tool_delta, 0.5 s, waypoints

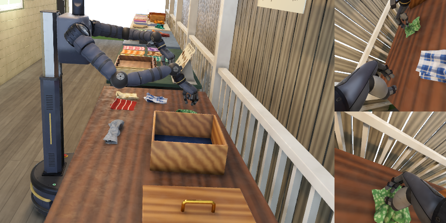R 177 607 1916, 2 99 15, 98 1 -22, 18, tips 14 30 124, 26 63 127, 5 64 126, -10 41 63, -21 39 58. L 40 500 2284, 8 99 14, -80 -2 60, 21, tips 15 -29 124, 24 -65 126, 6 -65 125, -10 -40 66, -21 -39 59. Base. Camera 686, 3 33 94, 100 -8 0

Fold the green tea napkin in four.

R494501561501482497526t500487500i498512497m501512500r500499503l500499501 L500500500500500500501t500501500i500500500m500499500r500500499l501500499 B500500500
